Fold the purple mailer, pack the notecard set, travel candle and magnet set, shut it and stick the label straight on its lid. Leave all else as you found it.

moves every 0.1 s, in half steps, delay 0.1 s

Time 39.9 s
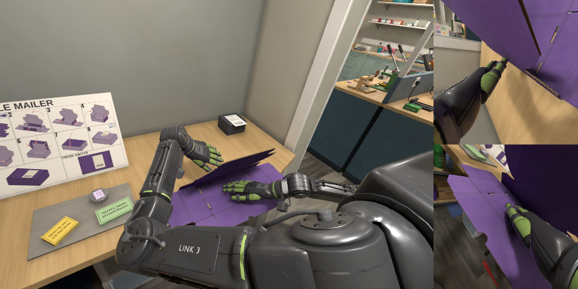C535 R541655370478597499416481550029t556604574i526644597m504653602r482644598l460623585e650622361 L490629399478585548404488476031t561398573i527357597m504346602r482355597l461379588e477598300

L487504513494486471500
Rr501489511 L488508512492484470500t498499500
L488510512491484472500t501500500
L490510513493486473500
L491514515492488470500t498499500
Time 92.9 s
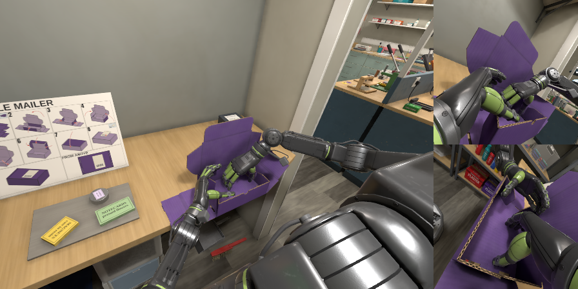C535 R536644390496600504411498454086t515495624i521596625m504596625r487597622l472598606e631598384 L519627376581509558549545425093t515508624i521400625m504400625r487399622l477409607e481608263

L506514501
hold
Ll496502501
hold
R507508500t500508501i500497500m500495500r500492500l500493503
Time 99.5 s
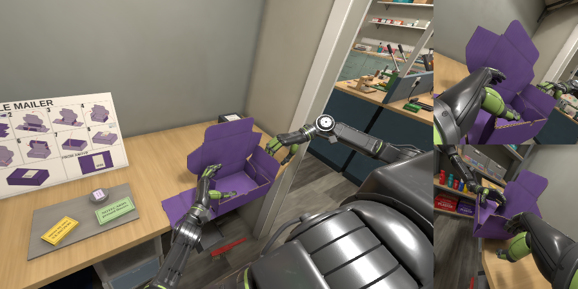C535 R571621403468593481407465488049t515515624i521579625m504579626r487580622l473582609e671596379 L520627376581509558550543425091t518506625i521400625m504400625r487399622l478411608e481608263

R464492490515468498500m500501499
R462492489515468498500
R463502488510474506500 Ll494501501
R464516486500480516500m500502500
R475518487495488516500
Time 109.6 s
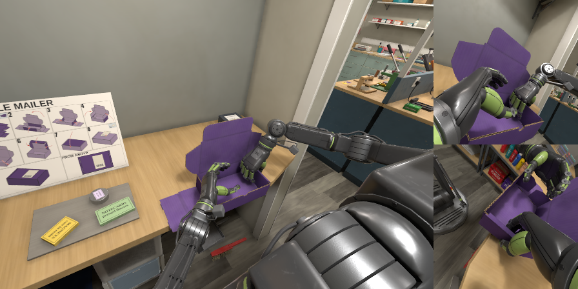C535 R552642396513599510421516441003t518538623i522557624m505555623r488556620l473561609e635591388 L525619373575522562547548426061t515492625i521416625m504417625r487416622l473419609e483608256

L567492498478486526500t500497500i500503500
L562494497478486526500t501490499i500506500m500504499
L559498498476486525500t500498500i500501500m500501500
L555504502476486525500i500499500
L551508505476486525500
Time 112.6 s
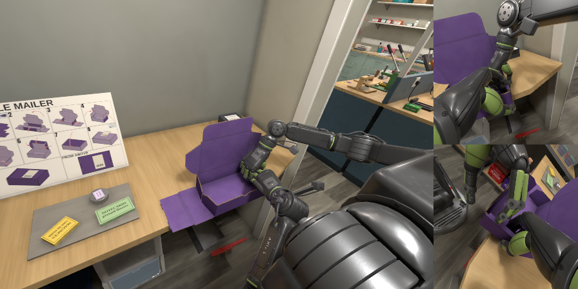C535 R552642396513599510421516441003t518538623i522557624m505555623r488556620l473561609e634591388 L561631377526582551546536419050t515485625i522419625m504421625r487420622l473418609e525634273

Li498504500
L496506502i498504500
L493500500
L492496498i498504500
L492496498i498504500
L494500499
L497508501
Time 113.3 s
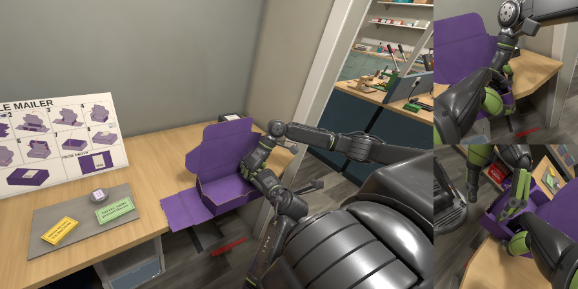C535 R552642396513599509421516441003t518538623i522557624m505555623r488556620l473561609e634591388 L560631377525583550546535419049t515485625i520422625m504421625r487420622l473418609e525634273

L498514499
L498520499
L499522502i500501500
L499526502i500501500
hold
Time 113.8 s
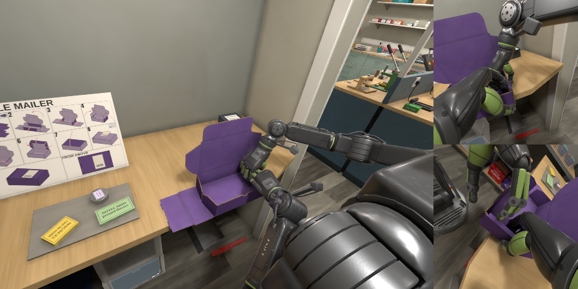C535 R552642396513599510421516441003t518538623i522557624m505555623r488556620l473561609e634591388 L560631377526582552546537419049t515485625i521421625m504421625r487420622l473418609e524634271

L500524504
hold
hold
Rt501525489i498490497m500496499r500499500 Li498503501
Rt500519493i499493498m500498500
Rt500515495i499496499m500499500r500500501
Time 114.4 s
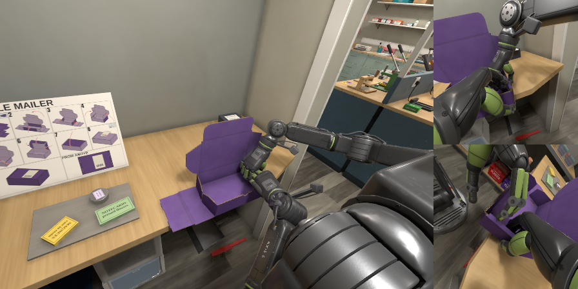C535 R552642396513599510420516442003t518538623i521557624m505555623r488556620l473561609e634591388 L560632376526581553547538420050t515485625i522420625m504421625r487420622l473418609e524634270

R503528499t500512496i500497499m499500500 Li497503500
R503524499t500510496i500498499
R504520500t500509497i500499500l500501500
R504520500t500508497i500500501m501500500
Rt500508498i500501501
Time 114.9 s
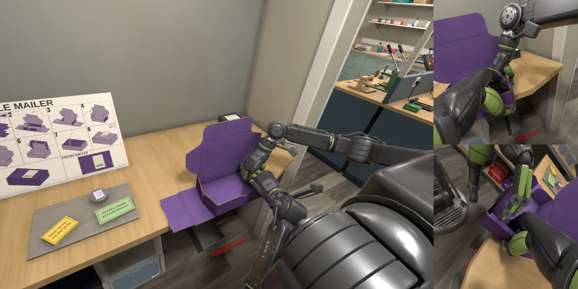C535 R552644396513599510421516441005t517536623i521557623m504556624r488556621l473561609e634592388 L560632376526581553547538420050t515485625i521420625m504421625r487420622l473418609e524634270

Rt499507498i500502501m500501501 Li498504500
hold
Ri500503501l500501500
hold
Rt500506498i500502501
R505512503t500502499i500501500l500499500 L500520504i498505500
R505504503t500499500m500501500r500501500l500501500 L500518504
R503498502t500497500i500503500m500503500r500503500l500503500 L500514504
R503494502l500503500 L501510503
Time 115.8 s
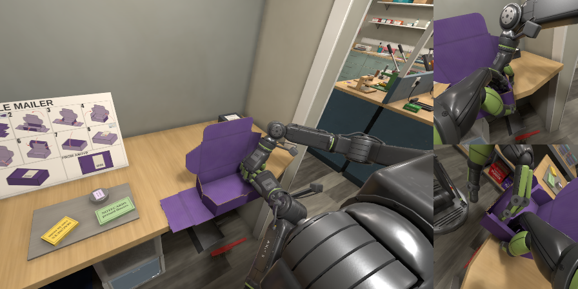C535 R552644396513599509421516441007t516535623i521558623m504557624r488556621l473562609e634592388 L560632377526581553547537420050t515485625i521421625m504421625r487420622l473418609e525634271

R503494502 L500508500
Ri500499500r500501500 L500504500i499503500
L502502501
L503502499
Ri500498499 Li500502500
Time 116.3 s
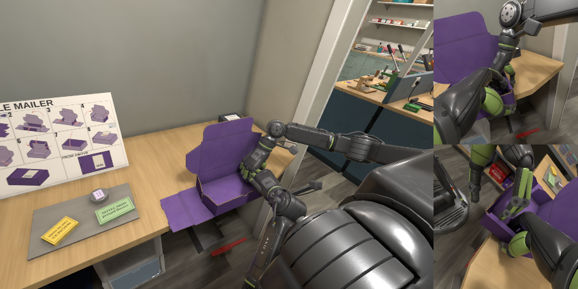C535 R552643396514599509421517441012t516533623i521561624m504560624r488559621l473565609e635592388 L559631377526582551547536419049t515485625i520422625m504421625r487420622l473418609e525634272

Li501502500
Ri500497499 Li501501500
hold
hold
Ri500499500 L501500498
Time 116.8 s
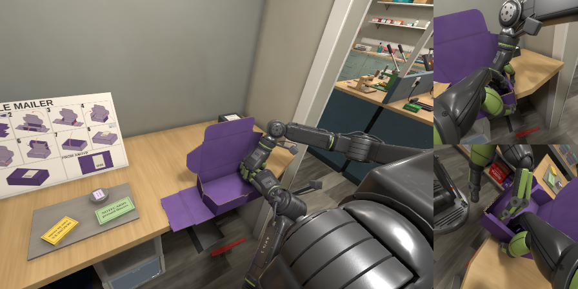C535 R552643396514599509421517441011t516532623i521559623m504560624r488559621l473565609e635592388 L559631377526583550547535419049t515485625i521422625m504421625r487420622l473418609e525634272

R502498497 Li500501500
Li500500499
Li500499500
hold
Ri500501500
hold
R503494499496504507500t500495500i500507501m500506500r500508500l500504500 L491490492498502503500
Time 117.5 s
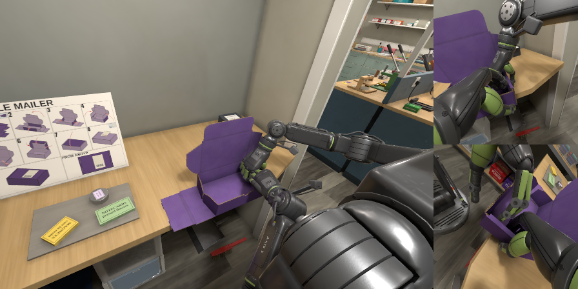C535 R553643396514599509421517441011t516532623i521559623m504560624r488559621l473565609e635592388 L559632377526583550547534418049t515485625i521421625m504421625r487420622l473418609e525634272

R506488501490510517500t499495501i500506502m500507501r500509500 L472478481489504510500
R508480502486514524500t499495501i500505502 L453476477483506518500e452488525
R510474503485516526500i500503501m500503501 L447488480480508523500e442484531
R508460502489512519500 L441502481477508523500
R504440500495506509500 L433508479479508520500
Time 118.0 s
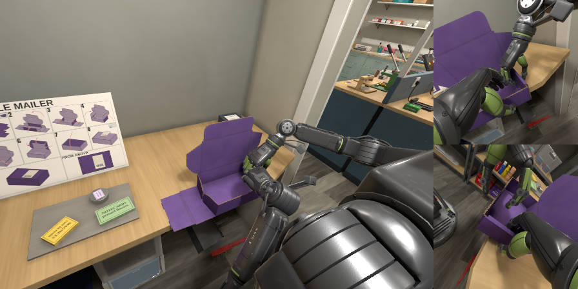C535 R554638397497600498414497449024t515527624i521566625m504567625r488568621l473569609e643595387 L549629372516592537538529412049t515485625i521421625m504421625r487420622l473418609e516632276

R506432501l499501500 L425510474486506515500
R517442507 L414514468
R520462509 L432510474499500502500
R511482504 L468502488
hold
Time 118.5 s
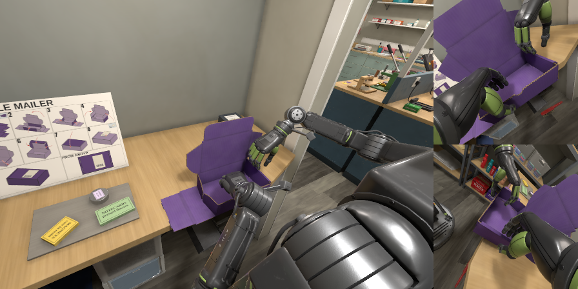C535 R557625399495600498413494451025t515526624i521567625m504567625r488568621l472570609e648590389 L529632366508595529533525409049t515485625i521421625m504421625r487420622l473418609e500625269

hold
L503500499
hold
hold
R503502499e503494502 L500498500
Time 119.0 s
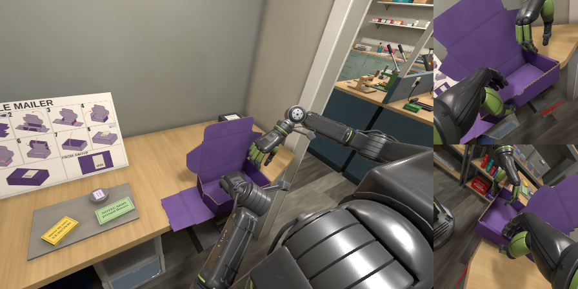C535 R557625399495600497413494451025t515526624i521567625m504567625r488568621l472570609e648590389 L529632366508595529533525409049t515485625i521421625m504421625r487420622l473418609e500624269

R506510501 L500498504
R505512503 L499498506
R504514500 L499498506
R503512499 L497498505
R503516499 L497498505
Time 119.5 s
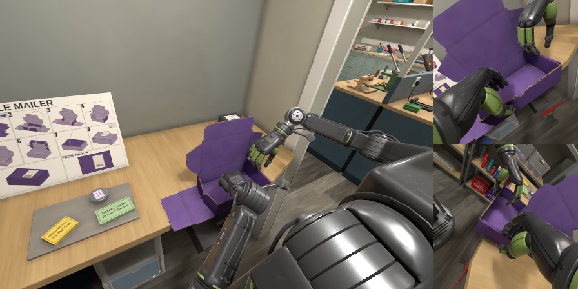C535 R557627399494600497413494451025t515526624i521567625m504566625r488568621l472570609e649590389 L529632368508595529533525409050t515486625i521421625m504421625r487420622l473418609e500624270

R503520499m500502501 L496498507
R503524499499500497500i501501501 L496498507t500498499
R504526500 L496498507
R504528500i501502501m500504502
Ri500503501m500505502 Lt500495500
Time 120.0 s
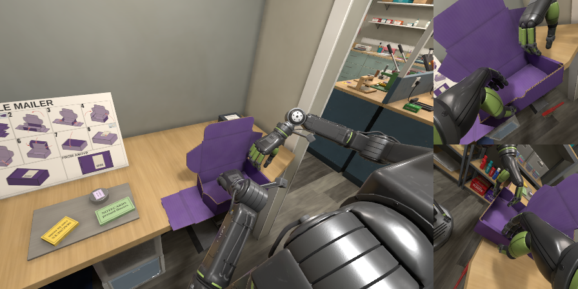C535 R557627399493600496413492451023t515526624i521566625m504565624r488568621l472570609e648591389 L528632369508595529533525409053t515489624i521421625m504421625r487420622l473418609e499624271

Lt500494500
Ri500504502m500506503 Lt500493500
Rm500507503
R505524499t500494500i500511502m500514503r500506500l500506500 L497494501t499500500i500493500m500493500r500493500l500493500
R505508499501502494500t500493500i500513502m500516503r500507500l500507500 L490464494t499513500i500483500m500483500r500483500l500486497e479488511
R499488495i500514501m500517502 L476434486t500516500m500484500
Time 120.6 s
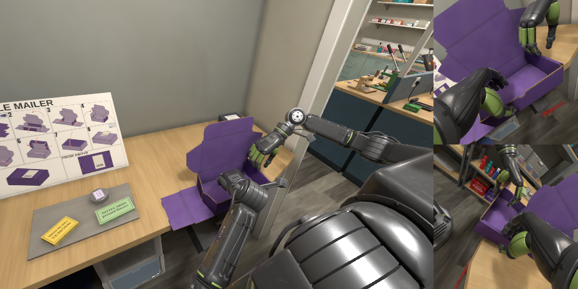C535 R557627399492600496413492451026t515525624i521567625m504566624r488569621l472571609e649591389 L528632369508595529533525409054t515488624i521420626m504420625r487419622l473416610e499624271

R470474480503500499500i501511500m500514501 L451440480496498495500t500514500l500493497
R444468465503500502500i500501500m500504500 L430460482493492491500t500505500
R428486453505502503500i500495499m500495499 L415480482491488488500l499495498
R427512454505502503500m500492499 L410494484490488485500
R452552471505506499500i500496499m500493499 L409504485490488485500
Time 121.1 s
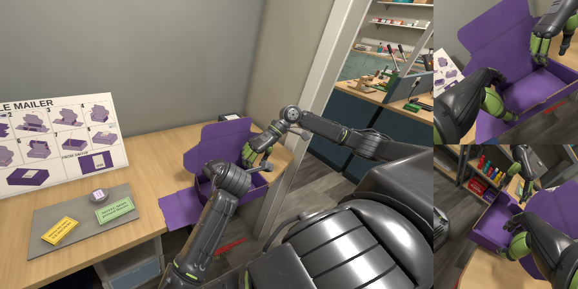C535 R547623394493600498413493452045t515519624i521578626m504581626r488575621l472577609e641590389 L513620365512596525539519410085t515504625i521404626m504404626r487403622l473406607e488616271

R479582492508510495500 L411512489492488486500
R497584501507508497500 L430536493494490487500
R503570502504506498500 L449560495495496492500
R504552500503504499500e500514493 L475578506496498502500
R504536498 L500580516496498511500
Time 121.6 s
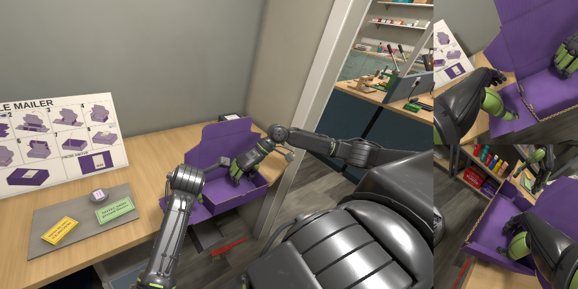C535 R540641391496600503410498457040t515520624i521575625m504575625r488575621l472577609e636597385 L492627363523595520548507412084t514503625i521404625m504404625r487403622l473403606e484611261

R504522500 L528556524496498519500
L545522529499498521500
L554506530501498517500
Rt500506500i500498500m500498500 L555502528
Rt500511498i500495499m500497499 L555502525503500502500
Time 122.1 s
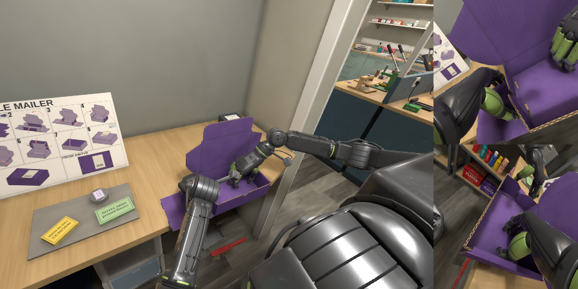C535 R540643390496600505409499458041t516519624i521575625m504575625r488575621l472577609e635597385 L498640369509598518548512413084t514503625i521404625m504404625r487403622l473403606e492619267

Rt500513498i499494499m500496499 L555502525505502499500t501500500
Rm500498499 L549500520505502496500
Rt500510499i500497500 L544500512503500495500t503500500i501498500
Rt500507500i500501501m500501501 L536500505502500497500
Rt500505500i500502501m500502501 L528500500502502497500i500499500
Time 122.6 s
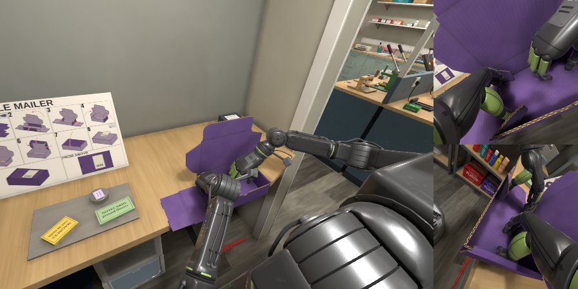C535 R540644391497600505409500458035t516520624i521569624m504571624r488575621l472577609e635597386 L512640374510597522548515414083t514502625i521404626m504405626r487403622l473403606e500625273

Rt499504500 L515500498t502501499i500501500
Rt499502500i500503501 Li500501500m500499500
Rm500501500 Lt501502499
Rt499501500
Ri500504500m500501500 Lt500504500
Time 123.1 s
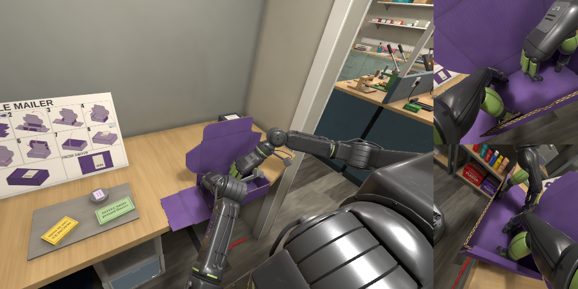C535 R540643391497600505409499458036t516520624i521569625m504573625r488575621l472577609e635597386 L515641374512597523548515413081t516500624i521404626m504404626r487403622l473403606e502626273

Rt499501500 Lt500505500
Lt500505499m500499499
Ri500503501 L496498500t499504499
L467496497497500501500t499504499
Rt499502500i500502501 L436496490m500499500
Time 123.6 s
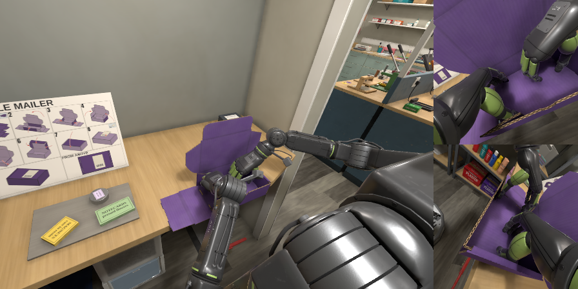C535 R540644391497600505409499458038t516519624i521571625m504574625r488575621l472577609e635597386 L515641374512597522548514413082t516502624i521404626m504404625r487403622l473403606e501626273

L423494477498500496500
L423494469497500493500t499500500
Rt499502500 L424492464495500492500t500498500
L431494464495500492500
Rt499501500 L458494480499500495500
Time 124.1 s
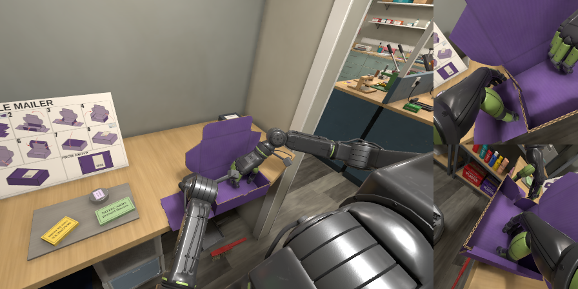C535 R540643391496600504409498458038t516519624i521571625m504574625r488575621l472577609e635597385 L496639367515597519548509413086t515505624i521404626m504403625r487403622l473403606e490617264

L485498494
hold
Rt499503500
hold
L498498487500500496500t500488501i500509500m500510501r500509500l500508503
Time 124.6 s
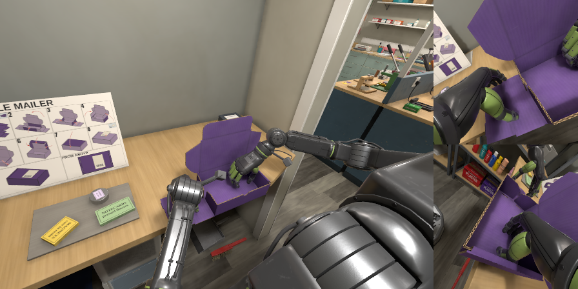C535 R540643391496600504409498458038t516519624i521570625m504574625r488575621l472577609e635597385 L490639365518597518548508413084t515503624i521404626m504403625r487403622l473403606e487614261

L487496455501496487500t500486501i500511500m500513501r500511500l500511503e489472444
L476496427503494479500t500487500i500511500m500512500r500511500l500512502
L472494418504494477500t500498500i500499500m500502500l499502500
L474494419504494477500t500490499i500505500m500503499r500506500l499502499
L474494419504494477500t500497500i500504500m500505500r500505500l499501499
